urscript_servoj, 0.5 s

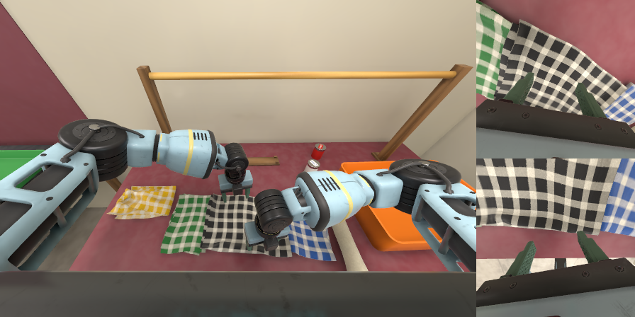R joints 85 27 -102 125 68 -83 87, 282 -76 893, -1 0 -100, 23 -97 0, 76. L joints 99 9 -113 84 -89 67 -93, 447 9 891, -1 -1 -100, 21 -98 1, 76. Torso joints 502. Base. Head 0 45. Camera 115 0 1430, 71 0 -70, 0 -100 0
servoj([1.4827, 0.4763, -1.7802, 2.1765, 1.1799, -1.4443, 1.5158]) # right
rq_move(80) # right
servoj([1.7276, 0.1576, -1.9642, 1.4669, -1.5529, 1.1642, -1.6156]) # left
rq_move(79) # left
set_torso([0.502])
set_base([0.000, 0.000, 0.0000])
set_head([0.0014, 0.7816])

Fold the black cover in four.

servoj([1.3908, 0.3537, -1.8022, 2.0256, 1.0945, -1.4141, 1.7019]) # right
servoj([1.6224, 0.0099, -1.9704, 1.2254, -1.5639, 1.1338, -1.8754]) # left
